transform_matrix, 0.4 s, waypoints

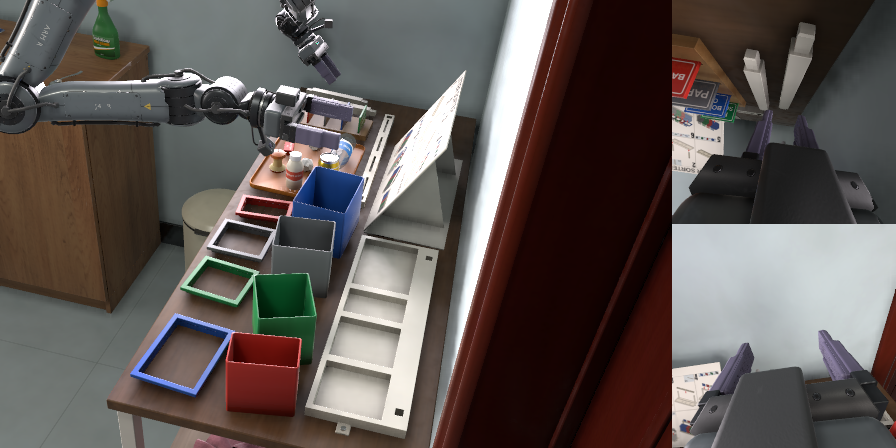R 438 -246 1194, 100 0 -4, 0 -100 0, 94. L 244 657 858, 71 -7 -71, 9 100 0, 33. Base. Camera 629 -1334 1797, -13 80 -59, 97 22 9
right matrix: 0.038 0.003 0.999 0.438 -0.003 -1.000 0.003 -0.246 0.999 -0.003 -0.038 1.194; gripper: 0.094
left matrix: -0.703 0.094 0.705 0.244 0.064 0.996 -0.069 0.657 -0.708 -0.004 -0.706 0.858; gripper: 0.033
base: 0.000 0.000 0.000

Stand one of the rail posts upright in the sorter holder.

right matrix: 0.038 0.002 0.999 0.438 -0.003 -1.000 0.002 -0.246 0.999 -0.003 -0.038 1.194
left matrix: -0.707 0.073 0.704 0.238 0.054 0.997 -0.048 0.660 -0.705 0.004 -0.709 0.802
